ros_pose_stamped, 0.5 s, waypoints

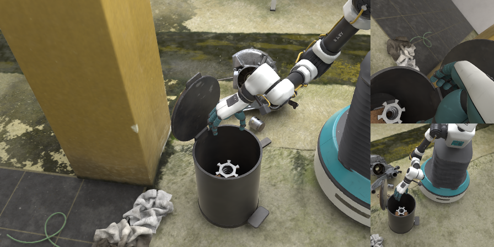R 525 -383 466, 0 -4 -100, 80 -60 2, 74, tips 15 2 125, 21 91 126, 4 91 125, -12 92 122, -28 94 108. Camera 1152 203 1441, -41 -54 -74, -73 68 -9
pose: {position: {x: 0.5254, y: -0.3831, z: 0.4655}, orientation: {x: 0.893, y: 0.450, z: -0.009, w: 0.017}}
gripper: {position: 0.0740}
thumb: {thumb_x: 0.0150, thumb_y: 0.0023, thumb_z: 0.1247}
index: {index_x: 0.0210, index_y: 0.0914, index_z: 0.1256}
middle: {middle_x: 0.0041, middle_y: 0.0913, middle_z: 0.1253}
ring: {ring_x: -0.0124, ring_y: 0.0922, ring_z: 0.1216}
little: {little_x: -0.0279, little_y: 0.0935, little_z: 0.1077}

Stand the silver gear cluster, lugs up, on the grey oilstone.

pose: {position: {x: 0.5256, y: -0.3870, z: 0.4298}, orientation: {x: 0.879, y: 0.476, z: -0.010, w: -0.015}}
gripper: {position: 0.0738}
thumb: {thumb_x: 0.0151, thumb_y: 0.0021, thumb_z: 0.1247}
index: {index_x: 0.0210, index_y: 0.0919, index_z: 0.1256}
middle: {middle_x: 0.0040, middle_y: 0.0911, middle_z: 0.1253}
ring: {ring_x: -0.0125, ring_y: 0.0920, ring_z: 0.1217}
little: {little_x: -0.0272, little_y: 0.0937, little_z: 0.1072}
